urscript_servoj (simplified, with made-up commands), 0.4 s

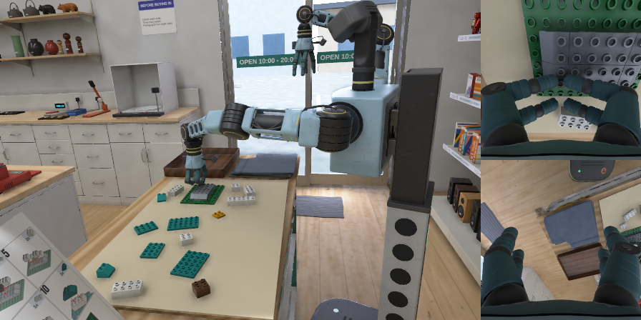R joints 2 140 27 92 -36 107 113, 360 -311 426, 0 0 -100, 0 100 0, 112, tips 19 -66 131, 19 66 131, -19 66 131, -19 -66 131. L joints 95 8 -124 40 -60 73 138, 622 137 31, 0 0 -100, -36 93 0, 5, tips 19 11 108, 19 -11 108, -19 -11 109, -19 11 109. Torso joints 649. Base. Camera -171 1040 518, 52 -80 -31, -85 -53 -6
right: servoj([0.0333, 2.4379, 0.4706, 1.6033, -0.6278, 1.8718, 1.9646])
right: rq_move(0)
right: set_thumb([0.019, -0.066, 0.131])
right: set_index([0.019, 0.066, 0.131])
right: set_middle([-0.019, 0.066, 0.131])
right: set_ring([-0.019, -0.066, 0.131])
left: servoj([1.6613, 0.1311, -2.1679, 0.7021, -1.0474, 1.2764, 2.4033])
left: rq_move(243)
left: set_thumb([0.019, 0.011, 0.108])
left: set_index([0.019, -0.011, 0.108])
left: set_middle([-0.019, -0.011, 0.109])
left: set_ring([-0.019, 0.011, 0.109])
set_torso([0.649])
set_base([0.000, 0.000, 0.0000])

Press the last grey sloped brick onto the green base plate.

right: servoj([0.0334, 2.4375, 0.4702, 1.6044, -0.6281, 1.8713, 1.9649])
left: servoj([1.6762, 0.1362, -2.1653, 0.7142, -1.0464, 1.2851, 2.4079])
left: rq_move(228)
left: set_thumb([0.019, 0.014, 0.109])
left: set_index([0.019, -0.014, 0.109])
left: set_middle([-0.019, -0.013, 0.109])
left: set_ring([-0.019, 0.014, 0.109])
set_base([0.000, 0.000, 0.0002])
